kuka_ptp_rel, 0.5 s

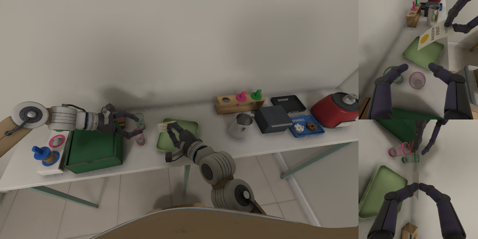R joints -17 -7 -33 118 10 -42 -8, 389 -17 1038, 79 43 -43, 47 3 88, 0, tips 0 -6 145, 0 6 146. L joints 44 36 -51 82 -54 5 127, 449 108 1009, 19 -79 -59, -97 -24 0, 44, tips 0 30 146, 0 -30 147. Torso joints 661. Base. Head -8 54. Camera 87 -8 1521, 58 -8 -81, -14 -99 0

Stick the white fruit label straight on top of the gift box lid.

R: PTP_REL {A1 0.08, A2 -0.10, A3 -0.05, A4 -0.19, A5 0.13, A6 0.04, A7 -0.16}
L: PTP_REL {A1 -0.03, A2 0.14, A3 0.03, A4 -0.16, A5 -0.01, A6 0.28, A7 -0.17}
L: GRIP(43.0)
SET_base({forward 0.5, left 40.2, turn_left 0.01})
